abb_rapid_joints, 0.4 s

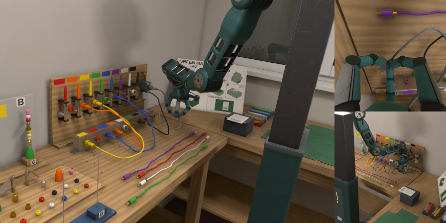R joints 30 19 76 -36 -97 -89, 400 -251 912, 4 6 -100, 58 81 7, 7, tips 0 -18 136, 6 3 135, -9 5 135. Torso joints 836. Base. Camera -167 1000 1403, 42 -85 -32, -88 -47 10
MoveAbsJ [30.4,19.1,76.1,-36.1,-97.4,-89.0], vmax, fine, tool0;
g_MoveTo 7.1;
Set_thumb [0.0,-18.1,135.9];
Set_index [5.9,3.4,135.3];
Set_middle [-9.2,5.3,135.0];
Set_torso [835.6];
Set_base [0.0,0.0,0.0];

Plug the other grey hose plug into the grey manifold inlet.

MoveAbsJ [28.7,23.2,65.3,-29.1,-78.8,-104.3], vmax, fine, tool0;
g_MoveTo 0.0;
Set_thumb [0.0,-7.4,130.4];
Set_index [-3.8,-2.4,126.0];
Set_middle [-0.8,0.5,127.3];
Set_base [0.1,0.0,0.0];
